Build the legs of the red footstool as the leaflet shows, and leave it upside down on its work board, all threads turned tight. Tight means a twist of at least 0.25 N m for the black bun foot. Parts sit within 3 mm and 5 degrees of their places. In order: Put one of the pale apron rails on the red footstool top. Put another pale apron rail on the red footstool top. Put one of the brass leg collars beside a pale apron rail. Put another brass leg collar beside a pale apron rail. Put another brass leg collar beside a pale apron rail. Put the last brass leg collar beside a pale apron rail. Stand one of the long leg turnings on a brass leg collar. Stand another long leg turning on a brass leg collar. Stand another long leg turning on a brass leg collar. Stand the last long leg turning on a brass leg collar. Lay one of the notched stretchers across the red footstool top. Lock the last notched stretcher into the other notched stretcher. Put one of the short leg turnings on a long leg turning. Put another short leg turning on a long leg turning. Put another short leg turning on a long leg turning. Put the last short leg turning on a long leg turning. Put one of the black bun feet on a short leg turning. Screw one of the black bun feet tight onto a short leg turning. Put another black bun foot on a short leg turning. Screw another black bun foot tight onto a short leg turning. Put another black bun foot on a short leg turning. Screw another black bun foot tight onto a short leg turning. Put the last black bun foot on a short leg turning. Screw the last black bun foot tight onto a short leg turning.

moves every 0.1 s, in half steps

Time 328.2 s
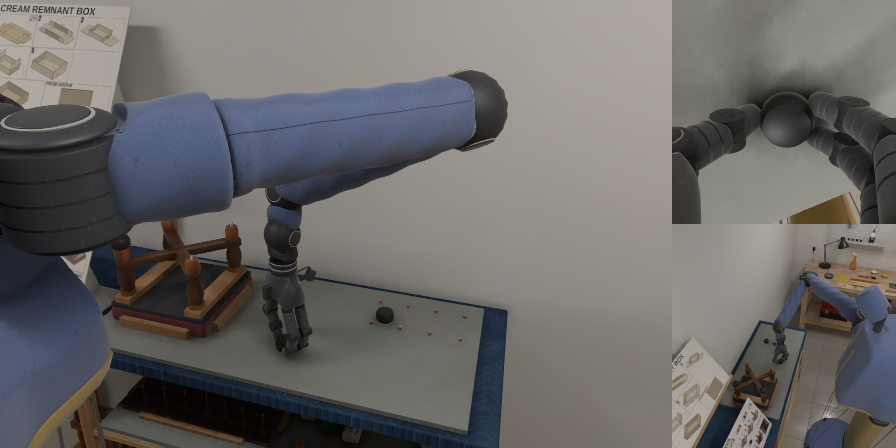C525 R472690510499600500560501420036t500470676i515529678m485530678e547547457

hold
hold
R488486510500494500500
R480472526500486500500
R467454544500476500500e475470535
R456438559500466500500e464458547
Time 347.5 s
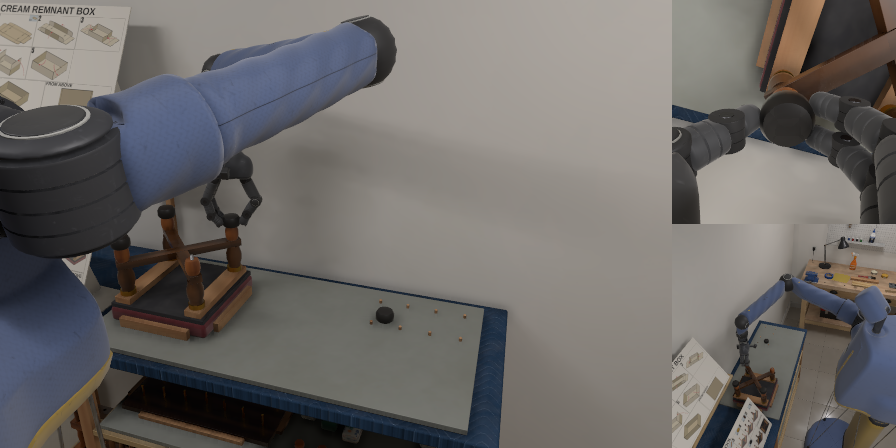C525 R435643571496600499401497516037t500470676i515530678m485529677e509531496

R496496495497594500500e506528500
R495496497497594500500
R495496497496594498500
R495496497496592498500e500524503
R495496497499590498500e498506501
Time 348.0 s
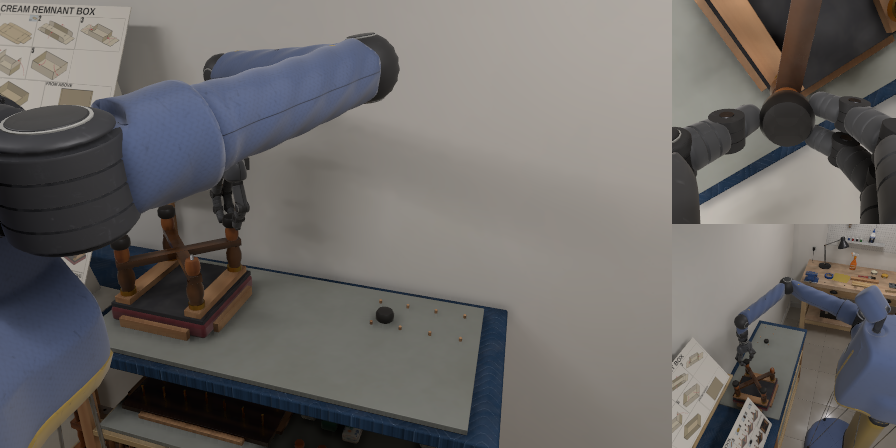C525 R435643571496600499451499587036t500470676i515530678m485529677e511538496

R495496497499586498500t500512497m500491498
R496496498497564500500t500506499i500495499m500496499e497506503
R496496498497532500500t500500499i500501500m500500501e494488502
R496498498500508500500t500499500i500502500m500502500
R497498500500498500500t500498500i500503500m500503500e494484502
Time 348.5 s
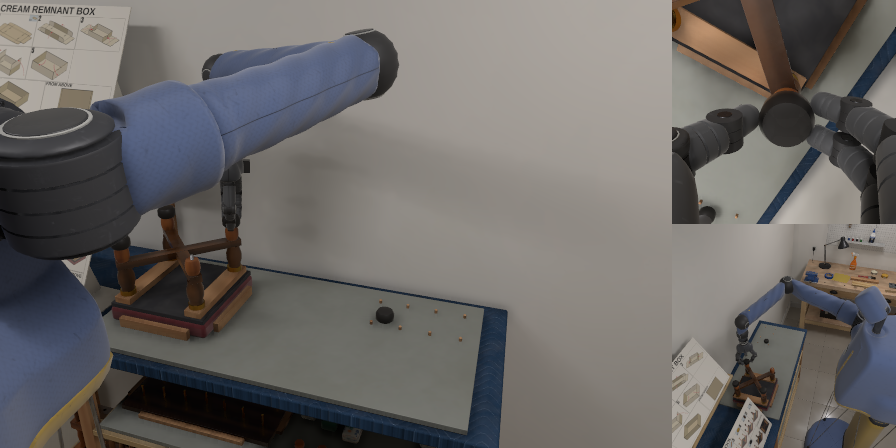C525 R434643571496600499487501599040t500468676i515531678m485531678e510536496

R500498500501470502500t500497500i500504500m500504500e496478501
R499498498503432500500t500497500m500503500
R499498498504408502500t500498500i500503500e493476501
R497496500503402503500t500498500m500502500
R497496500503404503500t500498500
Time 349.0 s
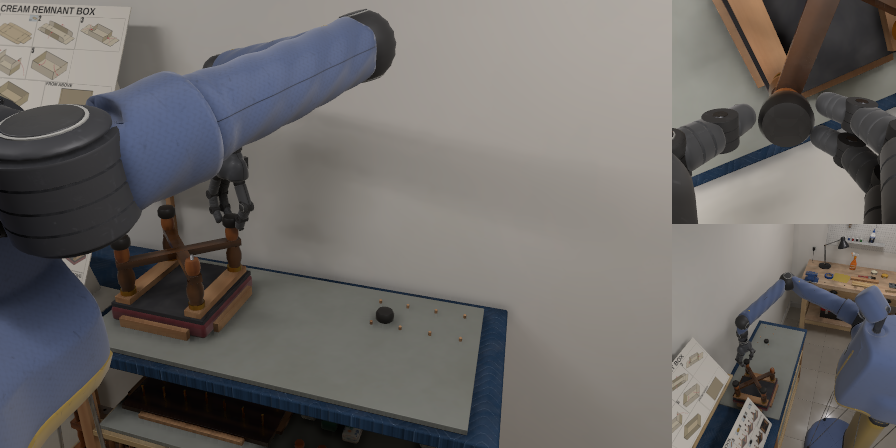C525 R435643571496600498424498565048t500465676i515536678m485535678e509529496

R499498498504404502500e491478502
R499498498504404502500t500498501
R497496500504404502500e489474502
R497496500504404502500m500501500
R499498498503402500500e484470503
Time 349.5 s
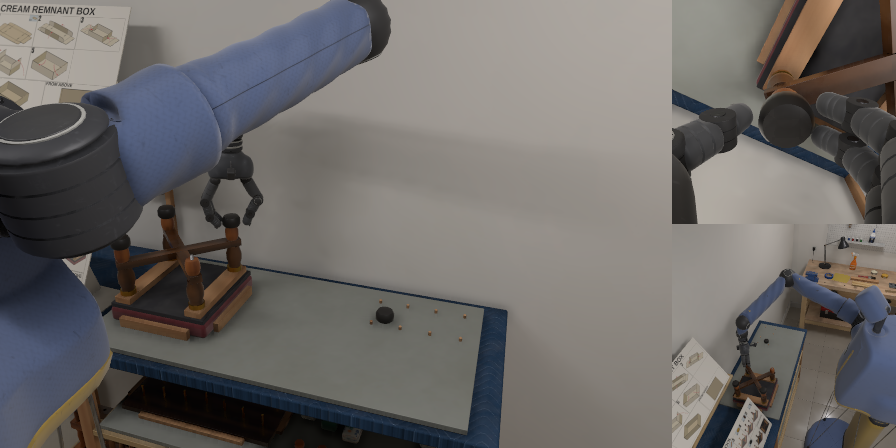C525 R435643571496600498402496478051t500462677i515536678m485536678e506521496

R499496498503404500500
R496496498504410502500e491488502
R497496500504416502500
R497498500504414502500
R496498498503408500500
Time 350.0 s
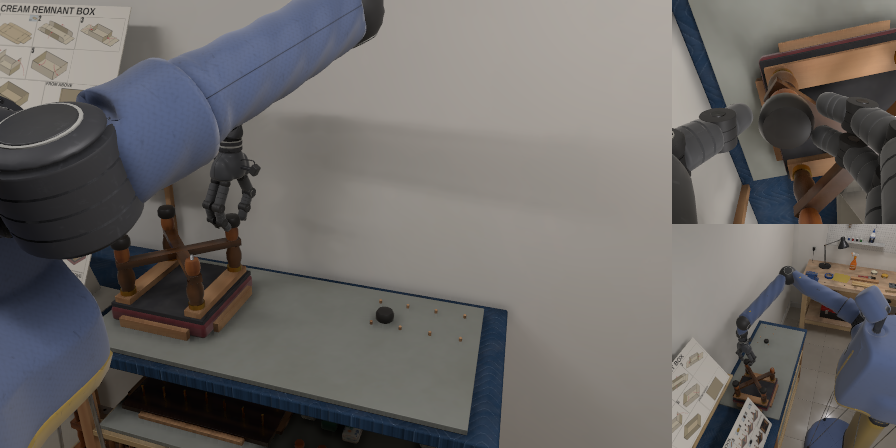C525 R435643571496600499454497411051t500462677i515536678m485536678e503514496

R496496498503404500500
R496496498504404502500e480468501
R496498498503404503500
R497496500503404503500
R499496498504402502500e476468503
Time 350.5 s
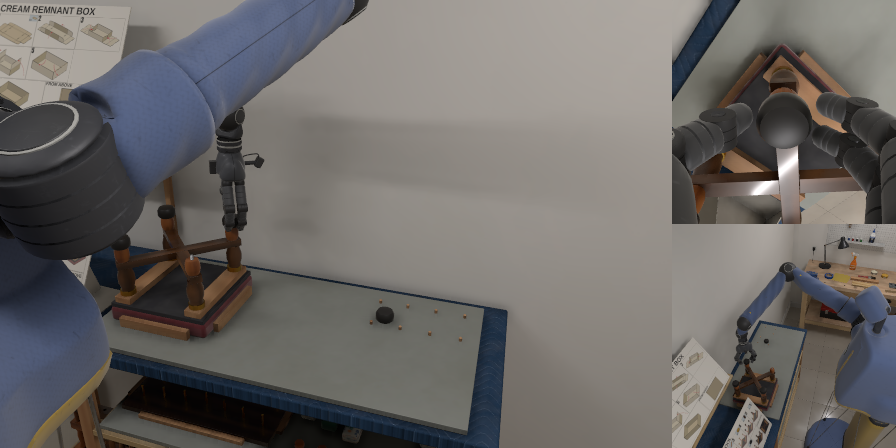C525 R434643572496600498544500410051t500462677i515536678m485536678e497505496

R497496497504400502500
R497496497504400502500
R497498497504398502500e470468502
R497498497504406502500t500507500i500493500m500494501e476476503
R496496498501426502500t500512500i500489500m500489501e501506502
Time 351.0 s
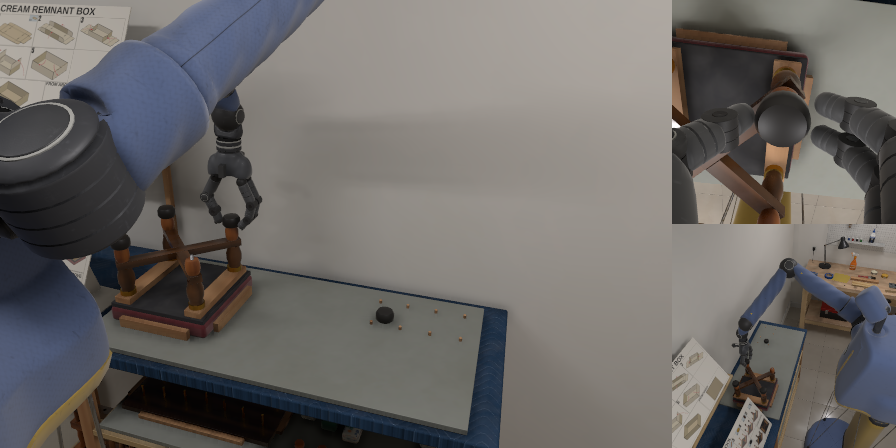C525 R434643571497600499598503481045t500465677i515532678m485533678e490495496

R497496497501452502500t500502499i500499500m500499500e520532504
R500498497500476500500t500504498i500499499m500499499e521532503
R500500497500492500500t500509496i500495498m500497498
Rt500516495i500490497m500491497
Ri500492498
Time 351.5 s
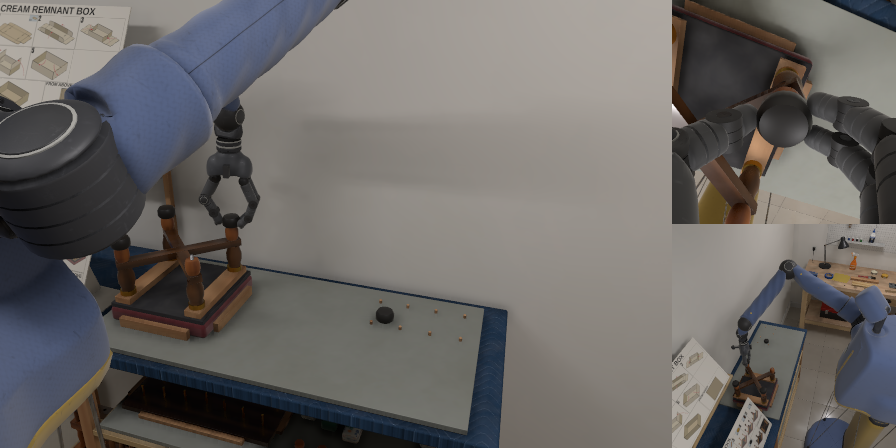C525 R434643571496600499600504498037t500468676i515528677m485528677e493499496

Rt500516496i500491498m500492498
R500496497
R500496497500516500500i500490498e518530503
R499496498499554498500e537560503
R500496500497586497500
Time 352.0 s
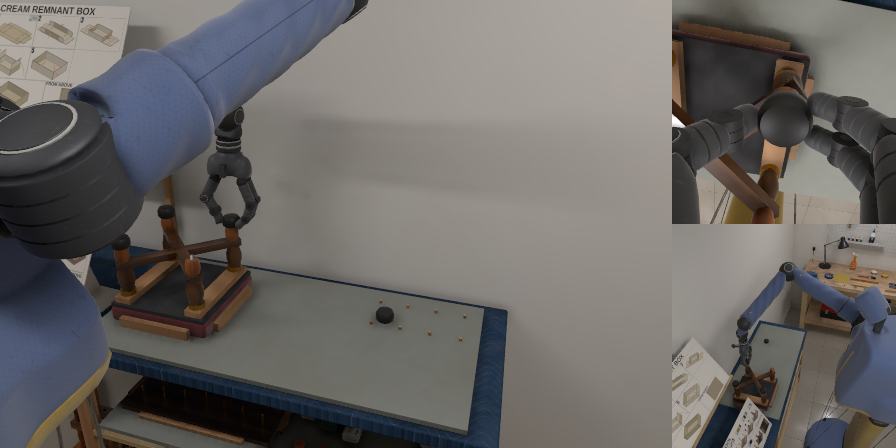C525 R434643571496600499596503472037t500469676i515528677m485528677e498505496

R502498499496598498500
R499498498496600498500
R499496498497600497500
R500498500496600495500e510534505
R502498499495596497500e504522505
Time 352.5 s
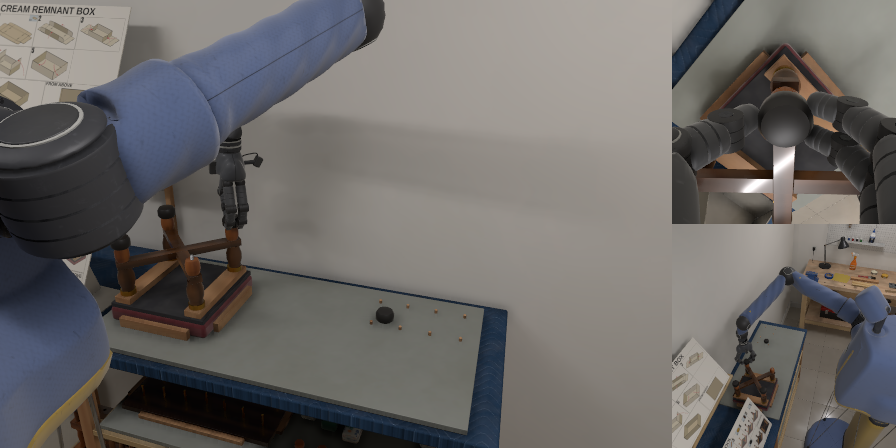C525 R434643572496600499534500406036t500469676i515528678m485529677e504516496

R500498497496590498500e503516503
R500496497496588498500
R500496497496592498500
R500498497496596498500
R499498496495600497500e504530505
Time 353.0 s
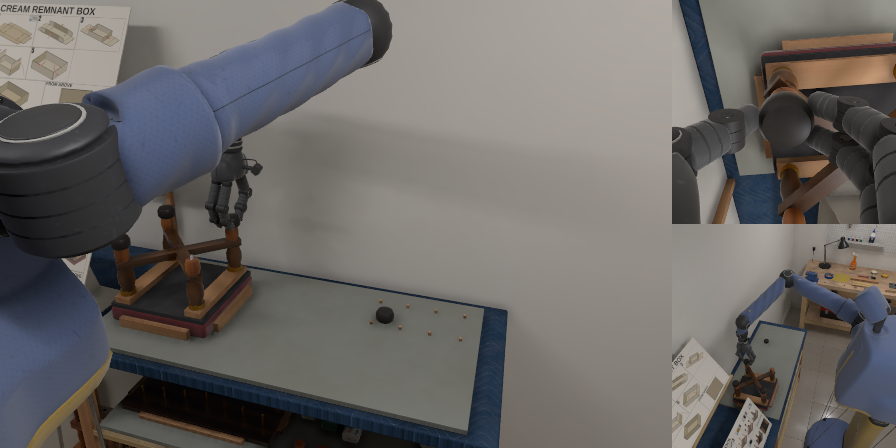C525 R435643572496600499448497414036t500470676i515528678m485529677e507523496

R499496496495600497500i500489496m500490497
R497496497496598498500
R497496497496598498500
R497496497496596498500e503530503
R497496497496594498500
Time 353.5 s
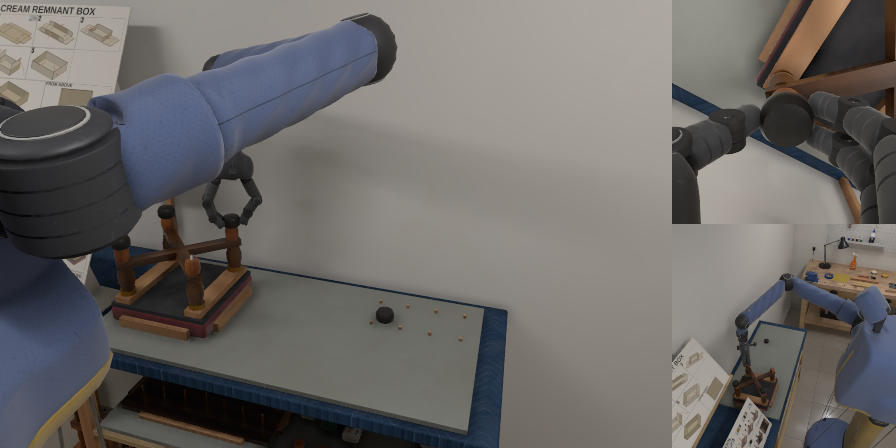C525 R435643571496600499400496491036t500471676i515529678m485530677e509530496

R497496497496594498500
R496496498496592498500e503528503
R496496498497592500500
R496496498497594500500
R496496498496594498500e500526503
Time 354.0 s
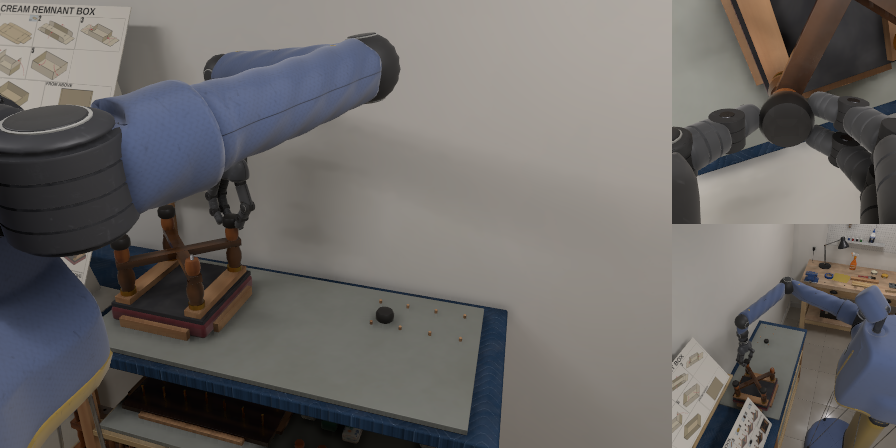C525 R435643571496600499431498572036t500470676i515529678m485529677e511538495

R496496498496590498500e497506503
R496496498497588500500e500502500
R497496500497576500500t500509498i500492498m500493499
R499496498499544498500t500502500i500498500m500499500e498502501
R499496498500516500500t500499500i500501500m500501500e494486502
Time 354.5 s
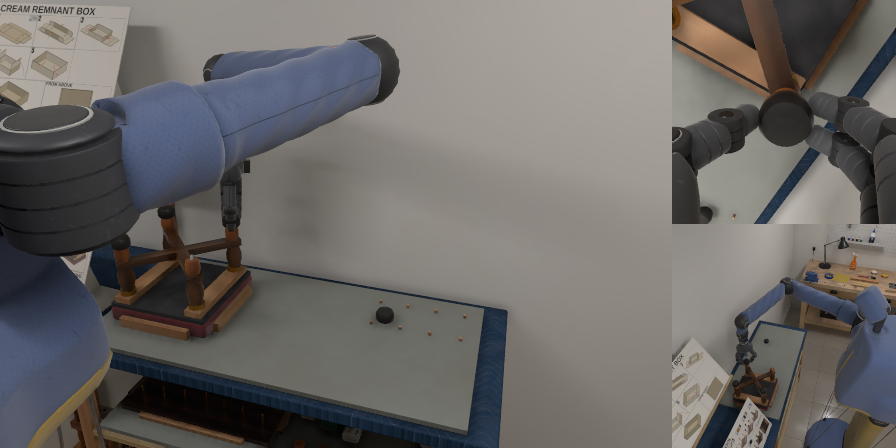C525 R434643571496600499487500599038t500469677i515529678m485530677e511539496

R499498498500500500500t500498499i500503500m500503500e496480501
R497498497500484500500t500498499i500504500m500504500e497480500
R499496498501450502500t500496500i500505500m500505500
R499498498503420500500t500496500m500503500
R499498498504406502500i500503500m500502501e491476502
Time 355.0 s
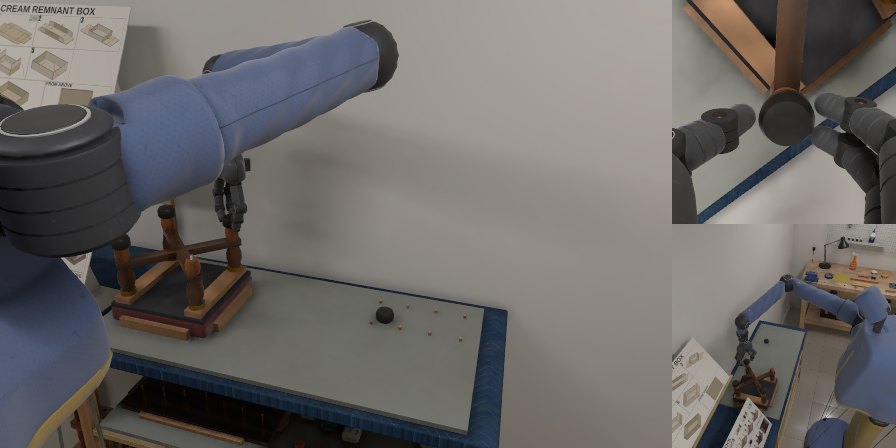C525 R435643571496600499446499584048t500464676i515535678m485535677e510533496

R499496498504404502500
R497496500504404502500
R496498498504402502500e485472505
R497496500504402502500
R499496498503404500500
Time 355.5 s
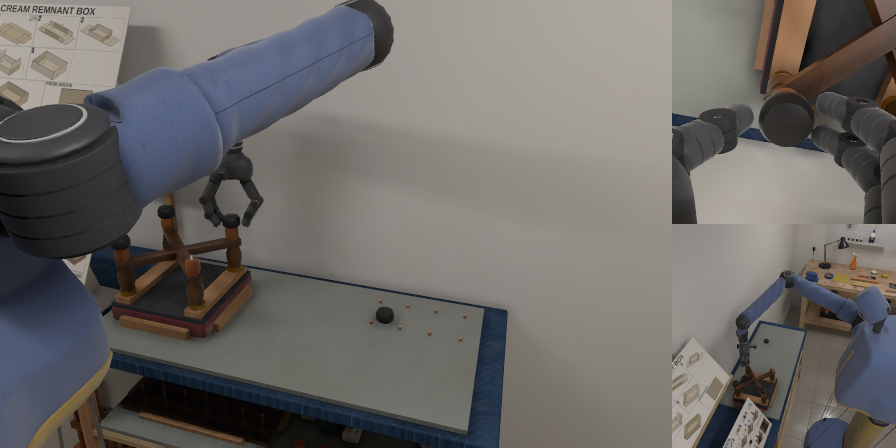C525 R435643571496600499400496506050t500463676i515536678m485536678e508524496

R499498498503404500500
R497498500504404502500e489474502
R497496500504406502500
R496496498501414502500
R496498498501416502500e491490502
